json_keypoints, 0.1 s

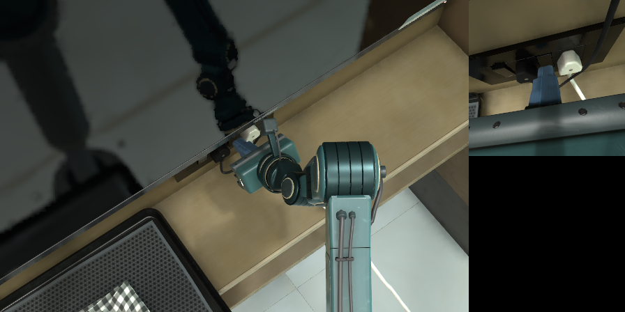R 533 233 820, 57 56 -60, 70 -71 0, 0. Camera -93 114 2117, 42 9 -90, 17 -98 -2
{"arm": {"points": [464.6, 165.6, 892.7, 525.8, 240.0, 820.4, 539.9, 225.7, 820.4]}}

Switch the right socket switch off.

{"arm": {"points": [433.6, 135.1, 898.4, 481.4, 224.3, 827.2, 523.6, 181.6, 827.4]}}
